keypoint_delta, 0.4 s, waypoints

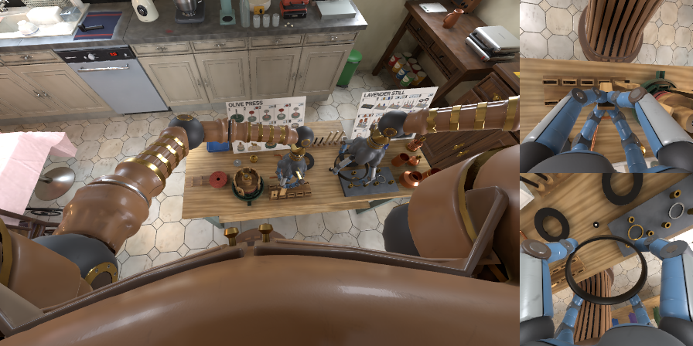R 414 722 371, 0 100 0, 37 0 -93, 140, tips 0 -80 179, 79 0 179, 0 80 179, -80 0 179. L 126 827 323, -13 94 -32, -57 -34 -75, 7, tips 0 13 177, 11 3 176, -2 -13 177, -13 -3 177. Base. Camera 1744, 0 91 42, 100 0 0

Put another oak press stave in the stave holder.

R500499500505500486494500514t500519498i465503495m498464496r536505495 L500509496504502505496498495t498475482i470480476m509536472r536519470 B500500500
